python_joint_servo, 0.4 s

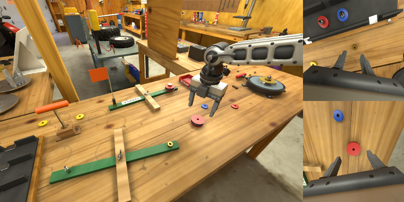R joints 111 30 -122 81 -67 73 -95, 517 -178 82, 0 0 -100, -67 -75 0, 78. L joints 116 85 -116 62 -88 91 -23, 348 649 87, 0 -1 -100, -1 100 -1, 41. Torso joints 386. Base. Camera 127 3 412, 79 3 -61, 3 -100 0
right.servo_j([1.945, 0.516, -2.132, 1.422, -1.176, 1.279, -1.660])
right.gripper.move(0.078)
left.servo_j([2.032, 1.485, -2.032, 1.087, -1.533, 1.593, -0.394])
left.gripper.move(0.041)
torso.move(0.386)
base.move(0.000, 0.000, 0.000)

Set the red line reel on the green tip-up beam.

right.servo_j([1.945, 0.515, -2.132, 1.421, -1.176, 1.280, -1.660])
left.servo_j([2.006, 1.467, -2.041, 1.044, -1.519, 1.565, -0.378])
